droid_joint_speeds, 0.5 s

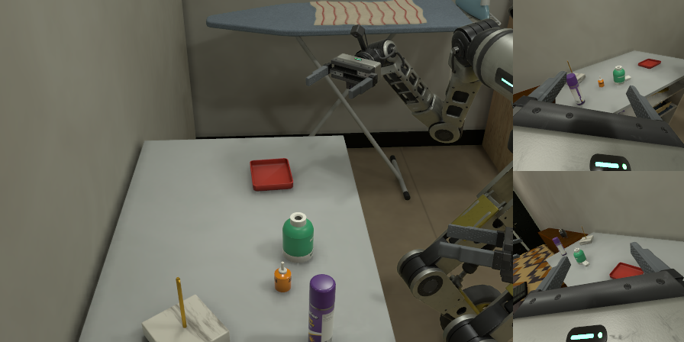R joints -11 21 39 142 -98 64 -25, 382 -263 211, 84 54 -7, 54 -84 -3, 110. L joints -8 18 39 134 90 -70 119, 389 273 190, 78 -62 -7, -59 -70 -40, 110. Torso joints 228. Base. Camera 832 857 769, -19 -81 -55, -97 25 -3

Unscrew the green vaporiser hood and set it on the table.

[0.00, 0.00, 0.00, 0.00, 0.00, 0.00, 0.00, 0.00, 0.00, 0.00, 0.00, 0.00, 0.00, 0.00, 0.00, 0.00, 0.000, 0.031, -0.001, -0.113]
